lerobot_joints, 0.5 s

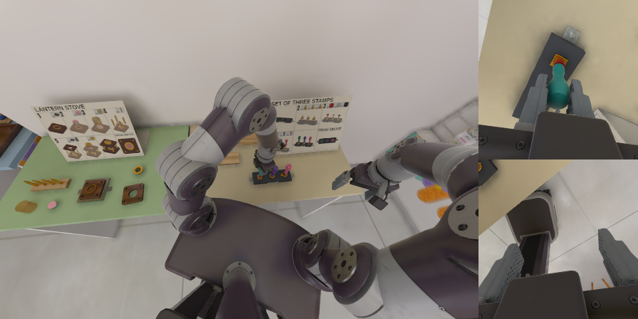R joints 19 -14 23 123 0 47 -20, 295 -272 276, 1 0 -100, 0 -100 0, 94. L joints -28 18 36 104 0 22 160, 358 32 106, 1 -1 -100, 74 67 0, 27. Torso joints 786. Base. Camera 4 21 785, 47 17 -86, 33 -94 0
{"right_j1.pos": 19.5, "right_j2.pos": -14.0, "right_j3.pos": 23.1, "right_j4.pos": 122.7, "right_j5.pos": 0.1, "right_j6.pos": 47.4, "right_j7.pos": -19.6, "right_grip.pos": 100, "left_j1.pos": -27.7, "left_j2.pos": 18.2, "left_j3.pos": 35.6, "left_j4.pos": 103.7, "left_j5.pos": 0.3, "left_j6.pos": 22.1, "left_j7.pos": 159.6, "left_grip.pos": 29, "t1.pos": 785.8, "forward.pos": 0.0, "left.pos": 0.0, "turn_left.pos": 0.0}

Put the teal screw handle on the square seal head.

{"right_j1.pos": 19.4, "right_j2.pos": -14.0, "right_j3.pos": 23.1, "right_j4.pos": 122.7, "right_j5.pos": 0.1, "right_j6.pos": 47.4, "right_j7.pos": -19.5, "right_grip.pos": 100, "left_j1.pos": -27.6, "left_j2.pos": 18.2, "left_j3.pos": 35.8, "left_j4.pos": 103.6, "left_j5.pos": 0.3, "left_j6.pos": 22.0, "left_j7.pos": 101.3, "left_grip.pos": 23, "t1.pos": 785.8, "forward.pos": 0.0, "left.pos": 0.0, "turn_left.pos": 0.0}
